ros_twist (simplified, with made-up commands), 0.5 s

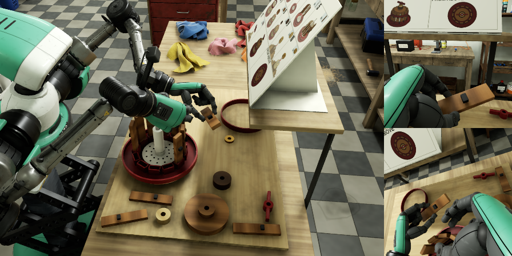R 535 -89 320, -9 85 -52, 88 -17 -43, 34, tips 15 22 124, 23 71 126, 6 71 125, -10 40 66, -22 39 59. L 616 19 207, 56 -49 -66, -82 -41 -40, 13, tips 15 -28 124, 15 -67 126, 7 -44 63, -10 -42 57, -22 -41 51. Base. Camera 652 -749 826, -8 75 -66, 99 10 -1

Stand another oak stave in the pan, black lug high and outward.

right_twist: {linear: {x: 0.116, y: -0.003, z: 0.064}, angular: {x: 0.42, y: 0.30, z: -0.21}}
right_gripper: {position: 0.034}
right_thumb: {thumb_x: 0.000, thumb_y: 0.000, thumb_z: 0.000}
right_index: {index_x: 0.000, index_y: 0.000, index_z: 0.000}
right_middle: {middle_x: 0.000, middle_y: 0.000, middle_z: 0.000}
right_ring: {ring_x: 0.000, ring_y: 0.000, ring_z: 0.000}
right_little: {little_x: 0.000, little_y: 0.000, little_z: 0.000}
left_twist: {linear: {x: -0.064, y: -0.024, z: 0.179}, angular: {x: -0.23, y: -0.61, z: 0.26}}
left_gripper: {position: 0.000}
left_thumb: {thumb_x: 0.000, thumb_y: -0.009, thumb_z: -0.004}
left_index: {index_x: 0.002, index_y: 0.008, index_z: -0.004}
left_middle: {middle_x: 0.000, middle_y: 0.000, middle_z: 0.000}
left_ring: {ring_x: 0.001, ring_y: -0.004, ring_z: -0.002}
left_little: {little_x: 0.000, little_y: 0.000, little_z: 0.000}
cmd_vel: {linear: {x: 0.000, y: 0.000}, angular: {z: 0.000}}
